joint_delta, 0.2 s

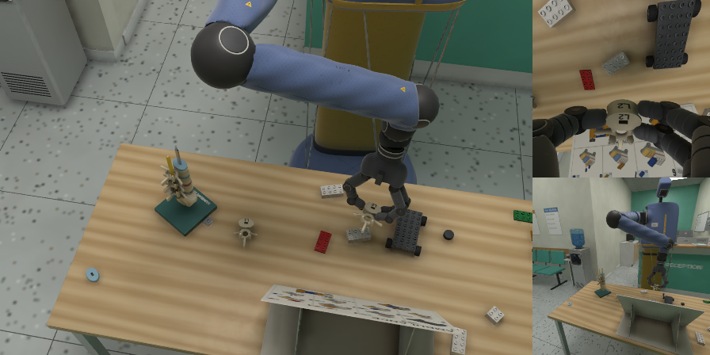R joints 86 18 -116 116 -77 -32 123, 627 -48 174, 30 -13 -94, 39 92 0, 33, tips 0 -28 158, 15 28 160, -15 26 159. Torso joints 858. Base. Camera 1376 -249 1415, -56 -5 -83, -6 100 -1

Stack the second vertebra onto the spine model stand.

R522561492548496505502485t500506497i500492497m500495498 B500500500
